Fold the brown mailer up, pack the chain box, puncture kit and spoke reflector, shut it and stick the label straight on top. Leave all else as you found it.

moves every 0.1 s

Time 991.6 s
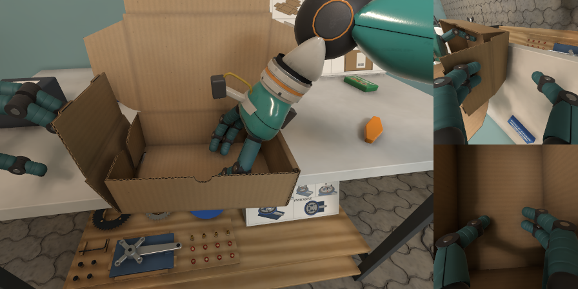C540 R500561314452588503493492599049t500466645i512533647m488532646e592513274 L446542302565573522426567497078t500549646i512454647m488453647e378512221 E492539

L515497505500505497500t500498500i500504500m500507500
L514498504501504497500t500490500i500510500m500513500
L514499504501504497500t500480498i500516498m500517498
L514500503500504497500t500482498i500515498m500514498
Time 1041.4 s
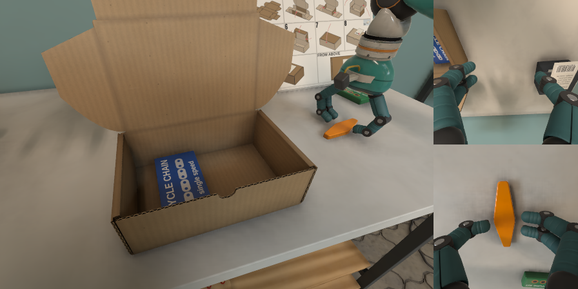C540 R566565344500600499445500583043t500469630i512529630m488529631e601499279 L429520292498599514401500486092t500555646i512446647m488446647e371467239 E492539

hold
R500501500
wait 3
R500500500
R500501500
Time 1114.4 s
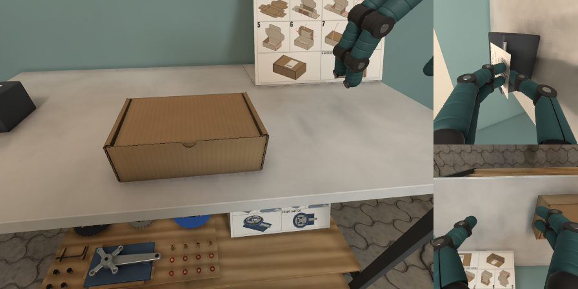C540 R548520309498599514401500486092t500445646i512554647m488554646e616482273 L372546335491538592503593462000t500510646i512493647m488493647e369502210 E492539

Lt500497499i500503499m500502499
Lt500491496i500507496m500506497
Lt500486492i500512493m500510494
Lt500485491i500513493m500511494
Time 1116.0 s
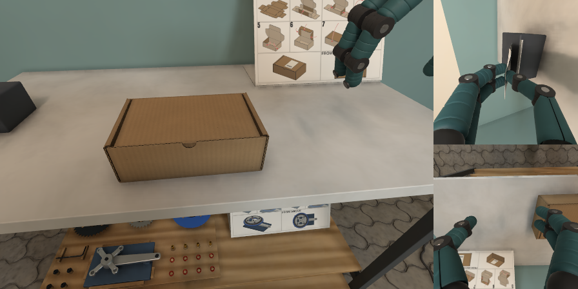C540 R548520309498599514401500486092t500445646i512554647m488554646e616482273 L374532325491538592503593462000t500507644i512495647m488495646e364490201 E492539

L528480483500499500500e496489490
L540486492e501503502
L549491500501499500500e505516512
L554497504
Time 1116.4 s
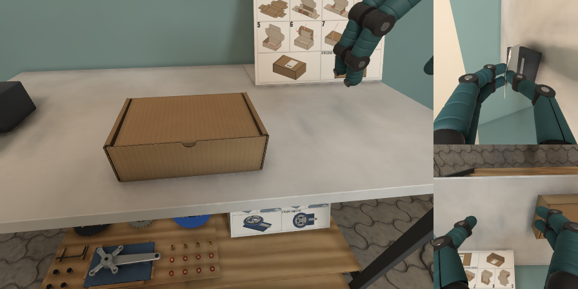C540 R548520309498599514401500486092t500445646i512554647m488554646e616482273 L390525321489537592504593463000t500507644i512495647m488495646e364490200 E492539

L554499504
L554497504
L554498503500499500500e519531530
L555498503
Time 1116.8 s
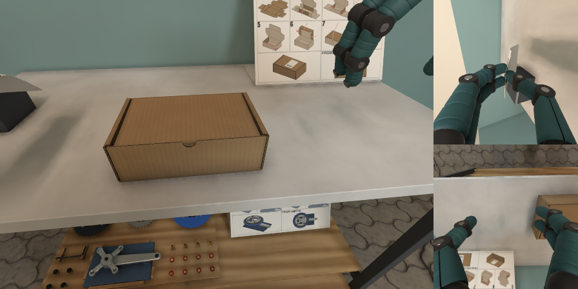C540 R548520309498599514401500486092t500445646i512554647m488554646e616482273 L413525322489537592504593463000t500507644i512495647m488495646e370504212 E492539

L554497504
L552498504
L548498503500499500500e531524533
L538499502e525516526
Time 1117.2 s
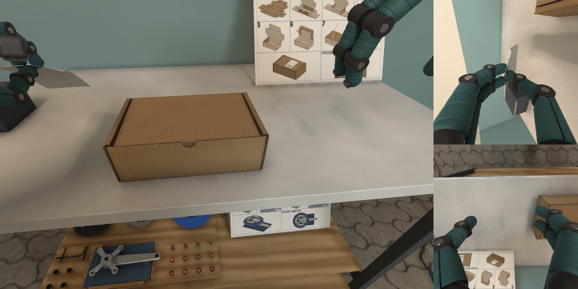C540 R548520309498599514401500486092t500445646i512554647m488554646e616482273 L433523323488537592505593463000t500507644i512495647m488495646e383516226 E492539

L527499502
L513499501
hold
hold
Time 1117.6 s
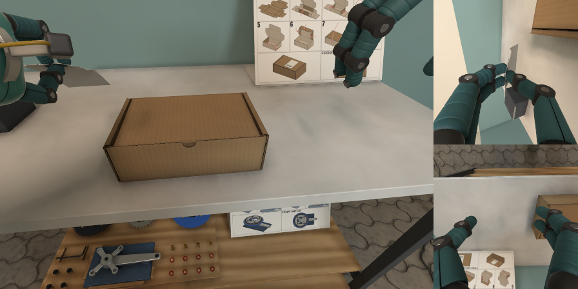C540 R548520309498599514401500486092t500445646i512554647m488554646e616482273 L442523324487537592505593463000t500507644i512495647m488495646e388519231 E492539

hold
hold
B500499501
B497495509
B492488522
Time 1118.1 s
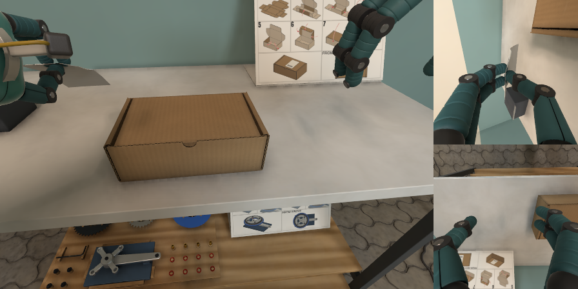C540 R548520309498599514401500486092t500445646i512554647m488554646e616482273 L442523324487537592505593463000t500507644i512495647m488495646e389519230 E492539

B487479537
B484472547
B483470551
B484472548
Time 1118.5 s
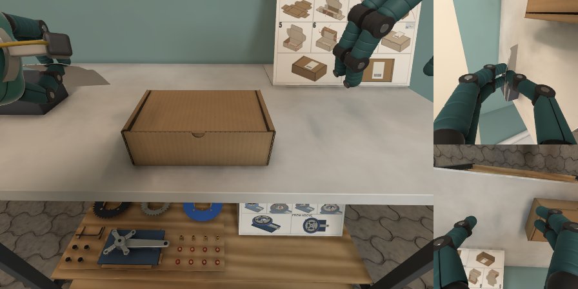C540 R548520309498599514401500486092t500445646i512554647m488554646e616482274 L442523324487537592505593463000t500507644i512495647m488495646e388519231 E492539

B487477540
B491485527
B496493512
hold
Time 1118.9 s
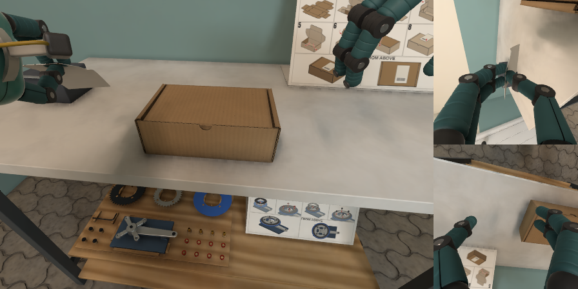C540 R548520309498599514401500486092t500445646i512554647m488554646e615482274 L442523324487537592505593463000t500507644i512495647m488495646e388519231 E492539

hold
hold
hold
hold
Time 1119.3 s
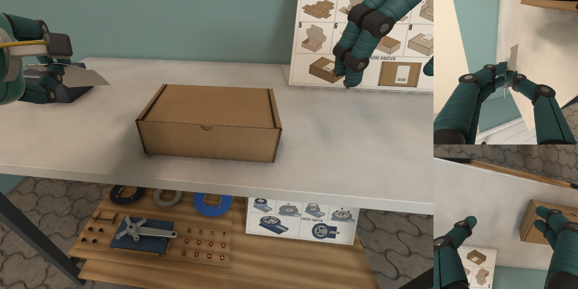C540 R548520309498599514401500486092t500445646i512554647m488554646e616482273 L442523324487537592505593463000t500507644i512495647m488495646e388519230 E492539

hold
hold
E500498
E502484
E505464
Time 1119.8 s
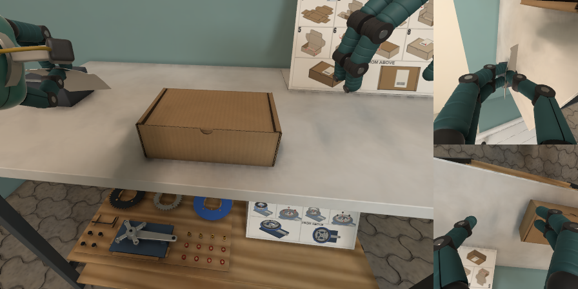C539 R548521308498599514401500486092t500445646i512554647m488554646e616483273 L442523324488537592505593463000t500507644i512495647m488495646e388519230 E492538

E507451
E507458
Lt500488494i500513493m500512494
hold
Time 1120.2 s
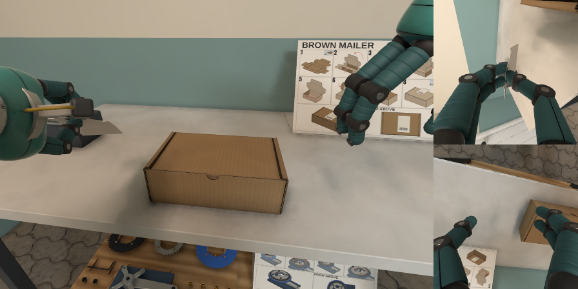C529 R550525306498599514401500489092t500445646i512554647m488554646e617487268 L445527324490537592504593463000t500507644i512495647m488495646e388523232 E494528

hold
hold
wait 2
R498501503499503501500t500502500i500499500m500498500e499495502 L510500502500501500500
R495502507497508503500t500506500i500496500m500494500e498491505 L522500503500503500500
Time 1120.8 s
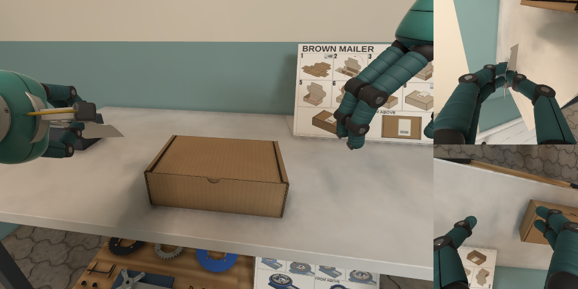C528 R550525306498599513400499491092t500445646i512554647m488554646e617486269 L447528324491537592504593463000t500507644i512495646m488495646e389524233 E494527

R492502511495512504500t500505500e494495508 L535501506500504500500
R491503513494514505500i500496500m500494500 L542501507500505500500
R490503514494515506500t500502500i500495500m500494500 L547500508500506500500
R489504514494516506500m500495500 L549501507500506500500e532505523
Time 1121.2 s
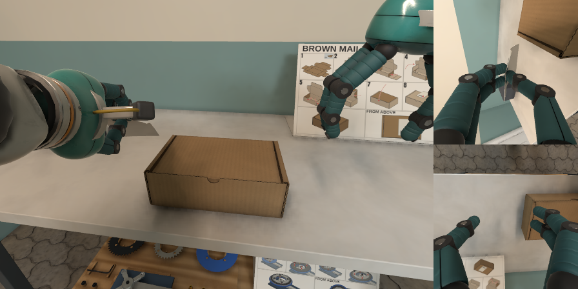C528 R547526310494600507401493508082t500450645i512550647m488547646e613486272 L461528327496537593501593463000t500507644i512495646m488495646e401528242 E494527

R489503514494516506500t500502500i500495500m500495500 L549501507500506500500e532503522
R490503514494516506500t500503500i500495500m500495500 L549501507500506500500e533502520
R490504514493516506500t500504500i500495500m500495500 L548501507500506500500e534501518
R490504515493516506500t500504500i500495500m500495500 L548501508500506500500e534499517
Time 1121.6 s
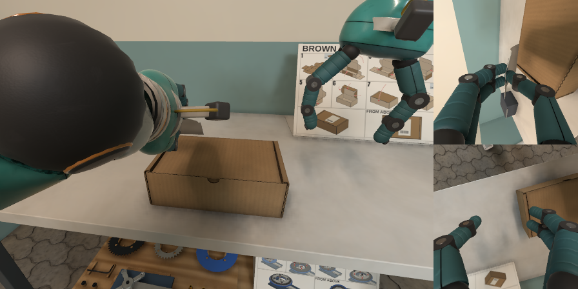C528 R541528317485599498408486536072t500453645i512543647m488541646e608489275 L485528330505537593498593463000t500507644i512495646m488495646e415529250 E494527

R489504515494516506500t500504500i500495500m500495500 L547502508500506500500e533498515
R489504514494516506500t500505500i500495500m500495500 L544505506500505500500e530498512
R490504514494516506500t500505500i500495500m500495500 L529514501499504500500
R490504514494516506500t500505500i500495500m500495500 L514522497498502500500
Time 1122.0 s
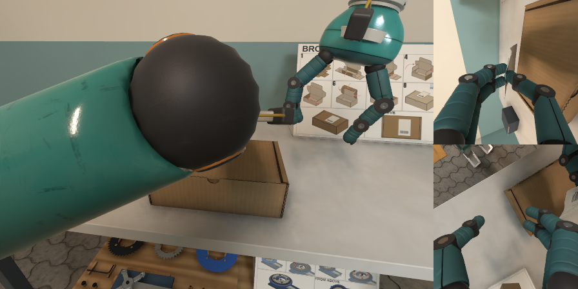C528 R537530323475597493420484558061t500459645i512537647m488535646e604492278 L503531332512538592495593463000t500507644i512495646m488495646e427528255 E494527

R489503514494516506500t500505500i500495500m500495500 L503524493495501500500
R489503514494516505500t500505500i500495500m500495500 L500522491492501500500
R490504514494516505500t500505500i500495500m500495500 L498519492490500501500
R490504514494516506500t500505500i500495500m500495500 L499516494491500501500
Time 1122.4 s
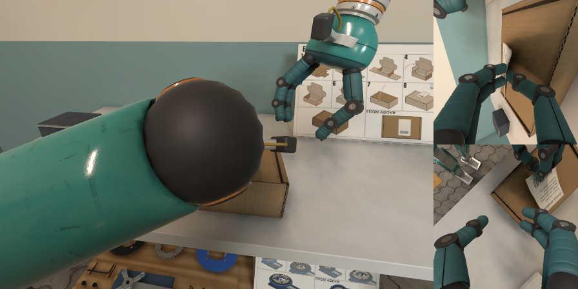C528 R532531328467594491436485575051t500464645i512533647m488530646e599494280 L504540330512545588494589455000t500507644i512495646m488495646e428531253 E494527

R490504513494516506500t500505500i500495500m500495500 L500509497494500501500
R490504513494516506500t500505500i500494500m500495500
R489504514494517506500t500505500i500494500m500495500
R490504514494517506500t500505500i500494500m500495500
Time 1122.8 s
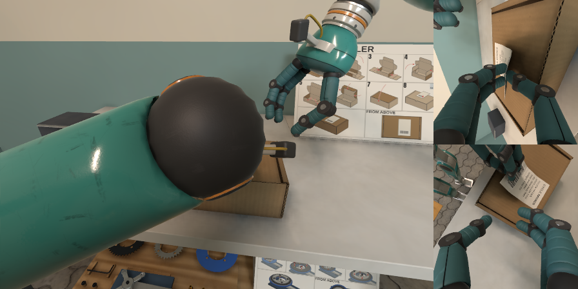C528 R527533335456589492460489591037t500470646i512525647m488523646e596497281 L504544328512552585493586449000t500507644i512495646m488495646e429531253 E494527

R490504513494516506500t500505500i500494500m500495500
R490504513494516506500t500505500i500494500m500495500
R490504513494515505500t500505500i500494500m500495500e490509501
R491504512494514505500t500505500i500494500m500495500
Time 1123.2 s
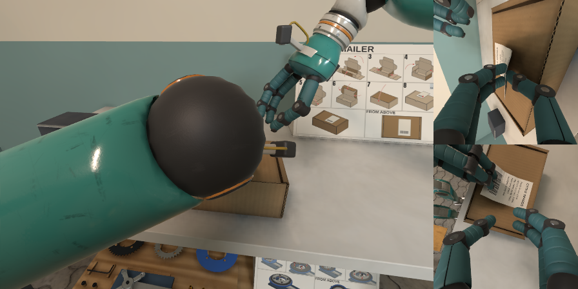C528 R523534340447585495481494598026t500476646i512519647m488518646e592500282 L504543328512552585493586449000t500507644i512495646m488495646e429531253 E494527

R493503509495511504500t500505500i500494500m500495500
R495502506497508503500t500505500i500494500m500495500
R497500504t500505500i500494500m500495500
R499500501t500505500i500494500m500495500
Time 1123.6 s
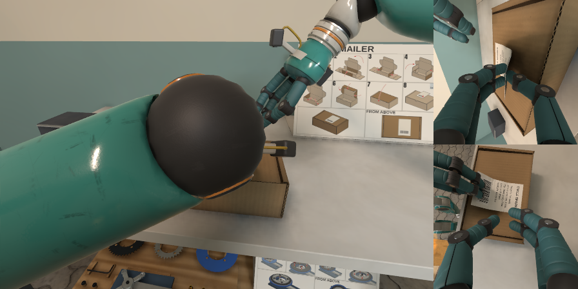C528 R520535344442582497495500600012t500483645i512511647m488512647e590501282 L504543328512552585493586449000t500507644i512495646m488495646e429531253 E494527

Rt500505500i500494500m500495500
R500500500500501500500t500505500i500494500m500495500
Rt500505500m500495500
Rt500505500
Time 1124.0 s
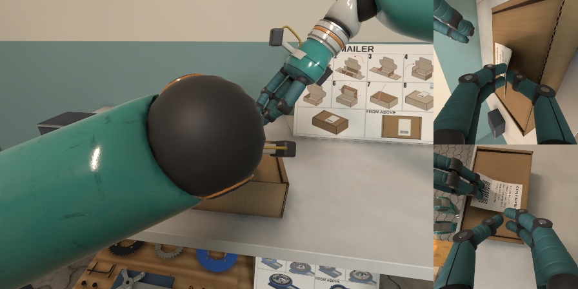C528 R520535344442582498496500600000t500489646i512505647m488506647e590501282 L504543328512552585493586449000t500507644i512495646m488495646e429531253 E494527

R499501500500499500500t500505500 Lt500485492i500515492m500515492
R491505500500497503500t500501499i500499499 L500500499t500480488i500520489m500519489
R480509500500495507500t500507497i500494497m500494498 L501500499t500479488
R471513501499494510500t500515492i500488494m500488494 Lm500519489
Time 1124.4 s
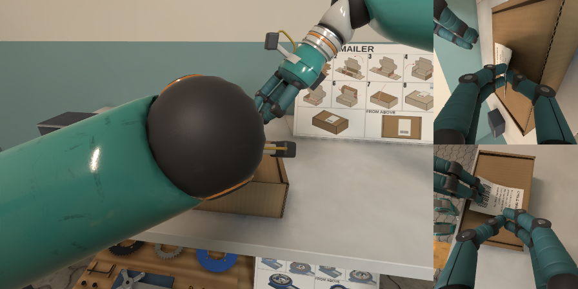C528 R516537344439579495492500600000t500493645i512503646m488503646e587503282 L504543328511552585493586449000t500506644i512495646m488495646e429531253 E494527

R467515502499492511500t500522487i500482490m500482490 L501500499t500479488i500520489
R475517501499494508500t500516491i500487493m500487493
R487519501500497504500t500508496i500493497m500493497
R495518500500499502500t500502499i500498499m500498499
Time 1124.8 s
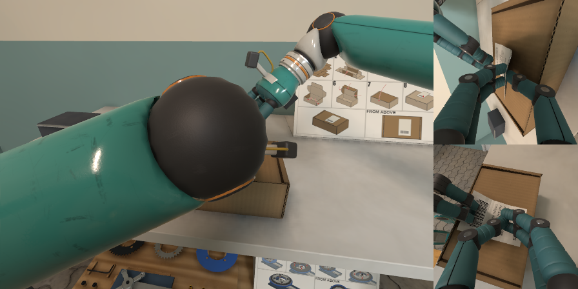C528 R506543345431571489484500599000t500496643i512500645m488501645e577507283 L504543328512552585493586449000t500506644i512495646m488495646e429531252 E494527

R499516500t500498501i500502501m500501501
R500514500t500498500i500501500m500501500
R501515500
R501515499m500502501
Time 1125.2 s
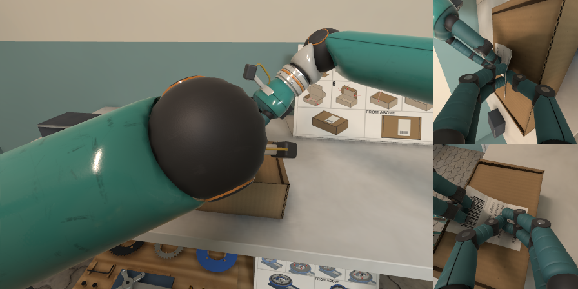C528 R504548345429570489484499599000t500493644i512502646m488500644e575508283 L504544328512551585493586449000t500506644i512495646m488495646e429531253 E494527

R502513498m500503502
hold
Rm500504503
hold
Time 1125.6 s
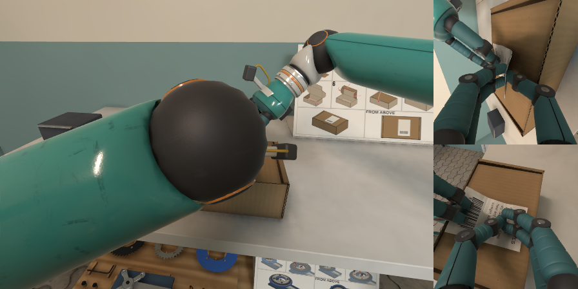C528 R504548345429570489484499599000t500493644i512502646m488499643e575508283 L504544328512552585493586449000t500506644i512495646m488495646e429531253 E494527

R503513498
R503514498t500499500
Rm500505503
Lt500484492i500516492m500515493
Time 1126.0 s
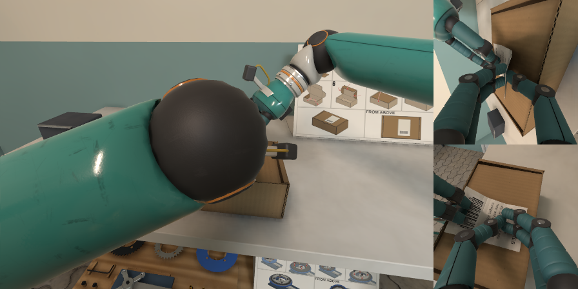C528 R504548345429570489484499599000t500492644i512502646m488499643e575508283 L504544328512552585493586449000t500506644i512495646m488495646e429531253 E494527

R503514498i500499500 L500498501496500501500t500494498i500506498m500505498
L500498503492500501500t500501500i500499500m500499500e503491510
L500498505487500502500t500502500i500498500m500498500
L500499506484500502500t500503499i500497499m500497499
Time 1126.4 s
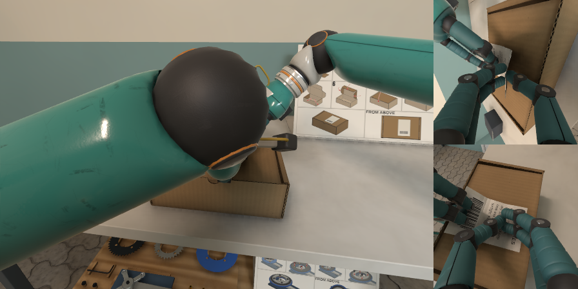C528 R504548345429570489484499599000t500492644i512501646m488499642e575508284 L504544329511561579491579440000t500508645i512493647m488494646e431528256 E494527

L500500506482499502500t500504500i500496500m500496500
L500501506482499503500t500510500i500491500m500491500
L500501506483500503500t500511501
L500502505485500502500t500512501i500494500
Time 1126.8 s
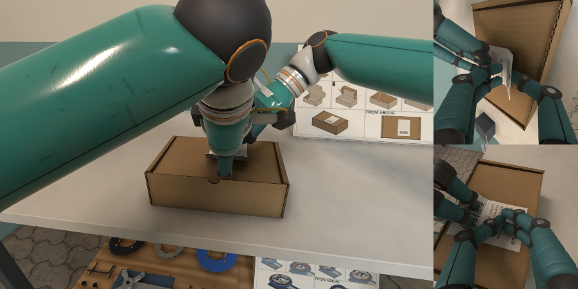C528 R504548345429570489484499599000t500492644i512501646m488499642e575508284 L504544330508579561489561422012t500516644i512486646m488486646e437523262 E494527

L499503502489500501500t500509502m500497501
L499503497493500501500
L498501491
Rm500506504 L498501486t500502501
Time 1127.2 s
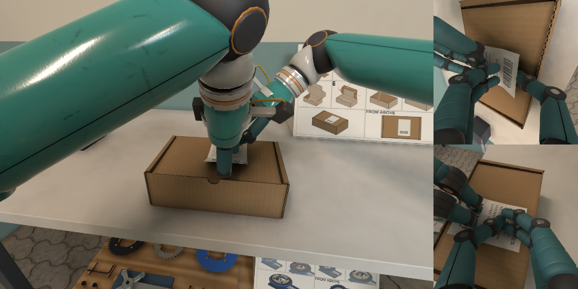C528 R504548345429570489484499599000t500491644i512501646m488497641e575508283 L504546328507586551488551415020t500521645i512484647m488483647e439521263 E494527

L497500483t500502501
L498500483
L499499488
Rt500502499m500512507 L500499493t500504500
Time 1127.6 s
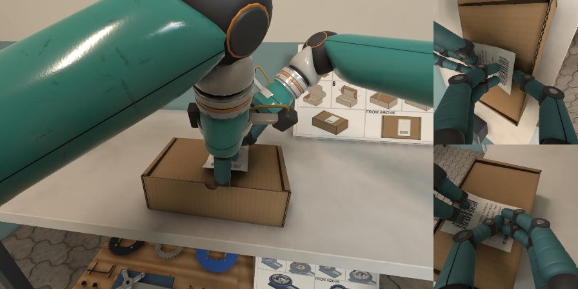C528 R504548345429570488484500599000t500489644i512501646m488494639e575508283 L503545323507586551488552415020t500521646i512483647m488483647e437523262 E494527

Rt500501499 Lt500499500
Lt500496500
hold
hold
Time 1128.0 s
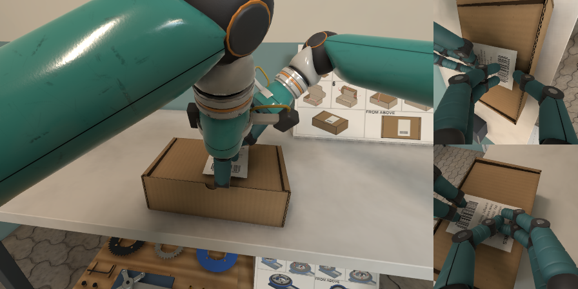C528 R504549345429570488484500599000t500489644i512501646m488494639e575508283 L503545322507586551488552415018t500519646i512483647m488483647e437524262 E494527

Rm500512507 L500502502t500499499
L500502503
Rt500501500
hold
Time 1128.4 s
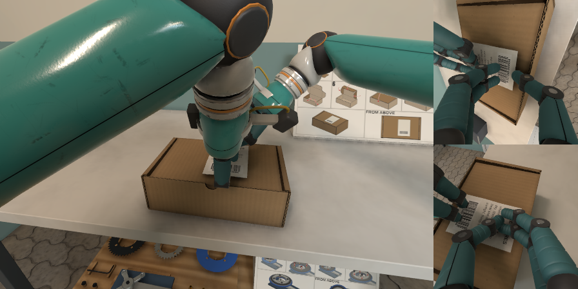C528 R504549345429570488484500599000t500489644i512501646m488494639e575508283 L503546323507586551488552415017t500518645i512483647m488483647e437524262 E494527

hold
L498497490t500508500i500491500m500491500
Rm500513507 L496493480t500511500i500489500m500489500
Rt500501500 L496489479e494502498
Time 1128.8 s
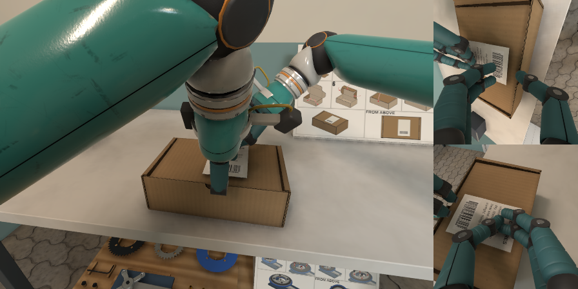C528 R504549345429570488484500599000t500489644i512501646m488494639e575508283 L502543317507586551488552415033t500526645i512476647m488475647e436525260 E494527

R503510501 L498487484e497499501
R503503500500501499500 L499492492e499499502
R501493497500502499500 L500498498
R498483490501503499500t500500499m500512506
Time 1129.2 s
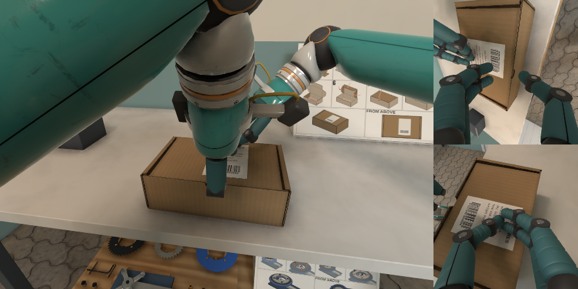C528 R504546343430571490486500599000t500489644i512501646m488503645e577509282 L501540313507586551488552415039t500529645i512473647m488473647e435524260 E494527

R495477482501503500500m500507503
R495490476t500509496i500494497m500494497
R495505476t500519490i500487492m500485492
R498515485t500494502i500504501m500502501
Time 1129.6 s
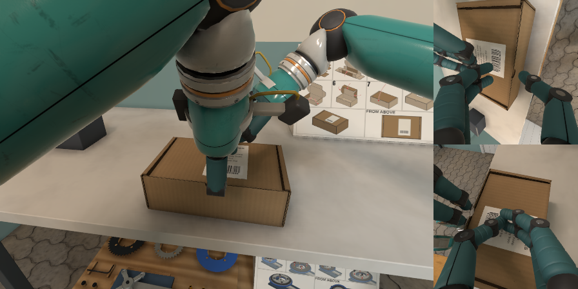C528 R502543334430571492488499599000t500495642i512499644m488501643e584513278 L501540314507586551488552415039t500529645i512473647m488472647e435524261 E494527

R500518495t500494503
R500518499i500504502m500505503
R500516499
R500511499t500500501m500501501
